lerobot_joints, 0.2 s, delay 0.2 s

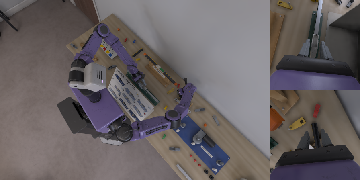R joints 88 24 54 52 106 62 -67, 642 -217 832, 8 18 -98, 93 -38 0, 40. L joints 98 35 45 114 90 13 -20, 406 15 860, 6 -64 -77, -99 -11 1, 36. Torso joints 805. Base. Camera 107 -314 2102, 17 26 -95, 81 -58 -1
{"right_j1.pos": 87.7, "right_j2.pos": 24.4, "right_j3.pos": 54.3, "right_j4.pos": 52.4, "right_j5.pos": 106.2, "right_j6.pos": 61.6, "right_j7.pos": -67.3, "right_grip.pos": 43, "left_j1.pos": 98.2, "left_j2.pos": 35.2, "left_j3.pos": 45.3, "left_j4.pos": 113.8, "left_j5.pos": 90.3, "left_j6.pos": 13.1, "left_j7.pos": -20.5, "left_grip.pos": 38, "t1.pos": 804.7, "forward.pos": 0.0, "left.pos": 0.0, "turn_left.pos": 0.0}

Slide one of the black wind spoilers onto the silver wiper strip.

{"right_j1.pos": 82.8, "right_j2.pos": 21.7, "right_j3.pos": 55.4, "right_j4.pos": 46.6, "right_j5.pos": 107.0, "right_j6.pos": 60.2, "right_j7.pos": -69.3, "right_grip.pos": 43, "left_j1.pos": 98.2, "left_j2.pos": 35.2, "left_j3.pos": 45.3, "left_j4.pos": 113.8, "left_j5.pos": 90.3, "left_j6.pos": 13.1, "left_j7.pos": -20.5, "left_grip.pos": 38, "t1.pos": 804.7, "forward.pos": 0.0, "left.pos": 0.0, "turn_left.pos": 0.0}
